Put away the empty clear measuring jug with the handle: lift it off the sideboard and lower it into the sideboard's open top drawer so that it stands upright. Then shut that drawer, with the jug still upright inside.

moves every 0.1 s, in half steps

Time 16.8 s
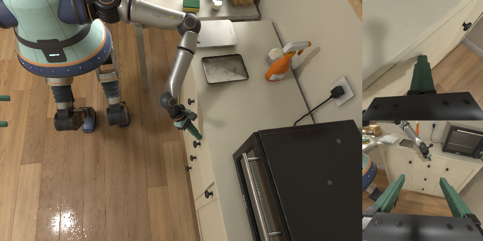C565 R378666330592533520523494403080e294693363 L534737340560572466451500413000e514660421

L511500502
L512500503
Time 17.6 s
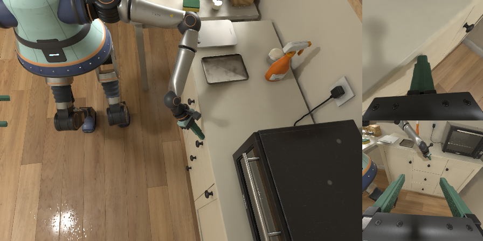C565 R377666330592533520523494403080e294693363 L537737341559573466451500413000e514659423

L501500498
hold
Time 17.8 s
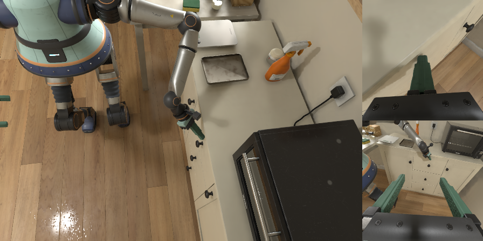C565 R378666330592533520523494403080e294693363 L537737341559573466451500413000e514659423

hold
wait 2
L498498499499498497515
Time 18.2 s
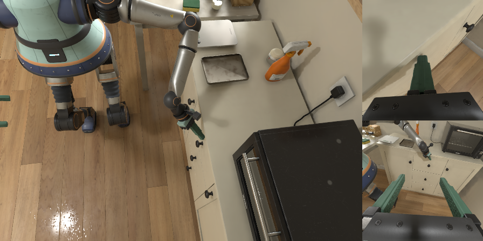C565 R378666330592533520523494403080e294693363 L537737341560573466451500413000e514659423

L483496497
L464492494498500499537
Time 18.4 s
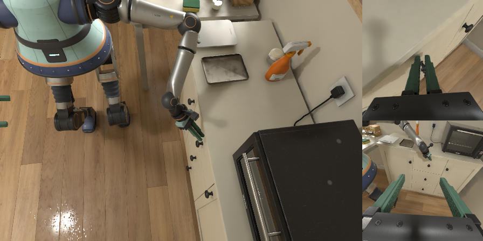C565 R378666330592533520523494403080e294693363 L535737341561572467452500412009e514660422

L442484491500500500500
L429476490500500500540
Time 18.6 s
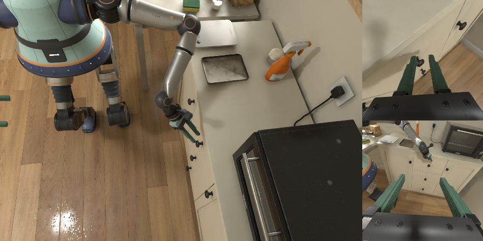C565 R378666330592533520523494403080e294693363 L527734339561572466452500413032e514660420

L421466487500500500540
L419458486500500500540
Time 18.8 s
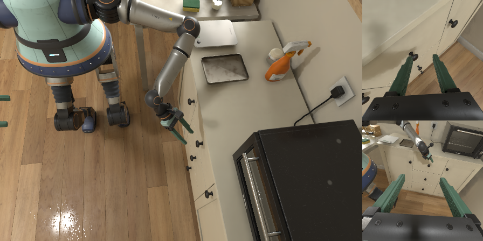C565 R378666330592533520523494403080e294693363 L518730338561572466451500413050e513660418

L426460488500500500535
L436462489e490494463
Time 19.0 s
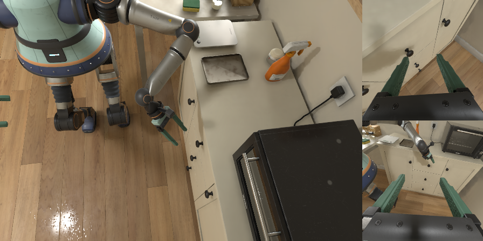C565 R378666330592533520523494403080e294693363 L511726337560572466451499413068e512660414

L453472493e491492469
L468482495
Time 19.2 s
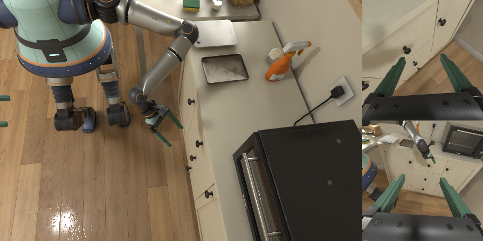C565 R378666330592533520523494403080e294693363 L506723336561572466451499413080e511659411

L485492498
hold
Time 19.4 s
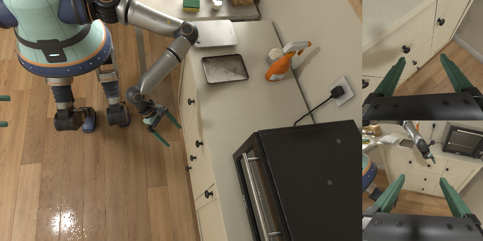C565 R378666330592533520523494403080e294693363 L505722336561572466451499413080e511659410

hold
L500500500
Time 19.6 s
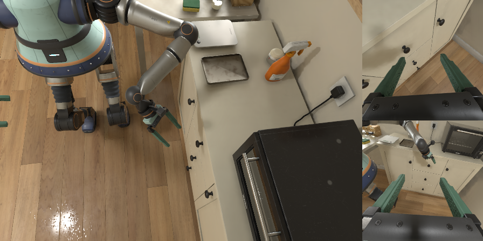C565 R378666330592533520523494403080e294693363 L505722336560572466451499413080e511659410

hold
hold
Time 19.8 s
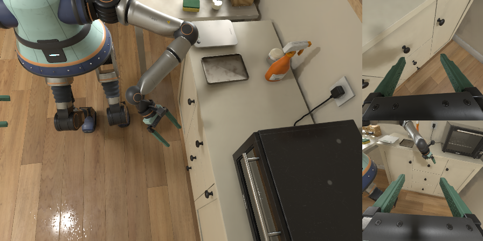C565 R378666330592533520523494403080e294693363 L505722336560572466451499413080e511659410

hold
hold
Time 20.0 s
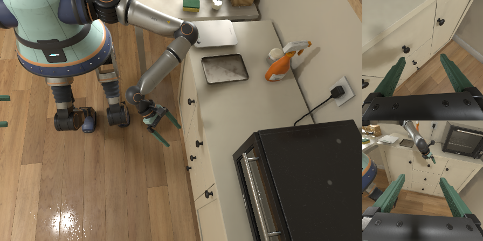C565 R378666330592533520523494403080e294693363 L505722336560572466451499413080e511659410

done
